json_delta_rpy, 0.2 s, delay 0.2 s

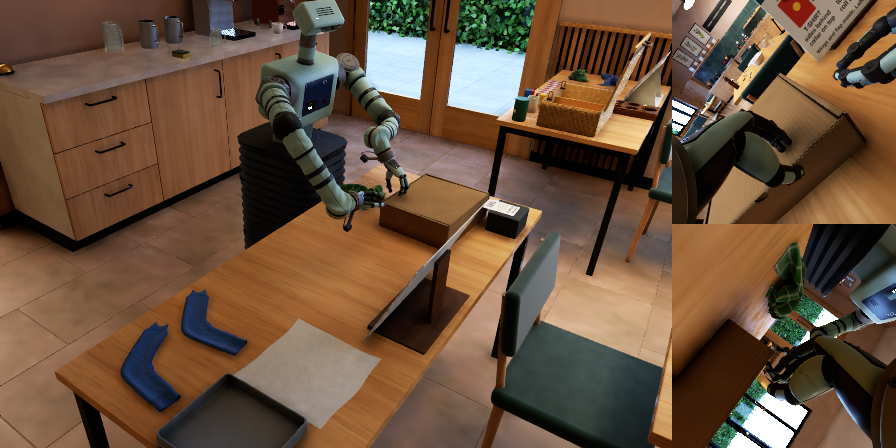R 537 -231 119, 69 68 -24, -70 71 0, 14, tips 13 26 104, 18 53 105, 4 53 105. L 528 -105 107, 5 0 -100, -100 8 -5, 30, tips 13 -18 104, 18 -60 105, 4 -60 105. Base. Camera 1295 -1673 968, -47 73 -50, 83 56 2

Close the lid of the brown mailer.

{"left": {"position": {"x": 8.6, "y": 19.8, "z": 8.8}, "rotation": {"roll": 0.0, "pitch": 0.6, "yaw": 0.0}, "grip": 0.26, "thumb": {"thumb_x": 0.1, "thumb_y": -0.3, "thumb_z": 0.6}, "index": {"index_x": 0.0, "index_y": 1.5, "index_z": 0.0}}}
